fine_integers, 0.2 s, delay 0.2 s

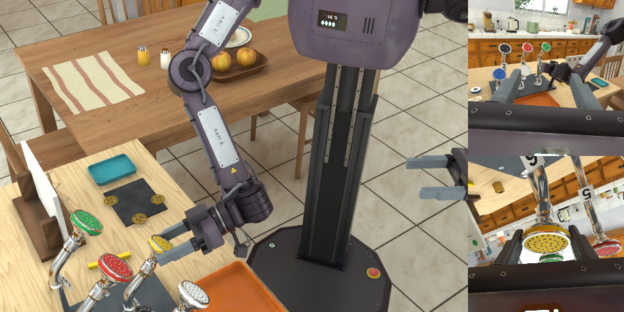R 607 -241 177, 63 -72 -29, 77 57 28, 64. L 435 206 358, 39 -92 0, -92 -39 0, 71. Camera 1227 141 972, -74 -27 -62, -34 94 0
60716,-24130,17651,10180,15777,-3822,6411,43547,20628,35800,14958,-9873,14962,7097

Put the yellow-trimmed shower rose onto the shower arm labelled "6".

60581,-24294,17514,16563,11718,-2353,5432,43640,20548,35822,14964,-9886,14966,7097
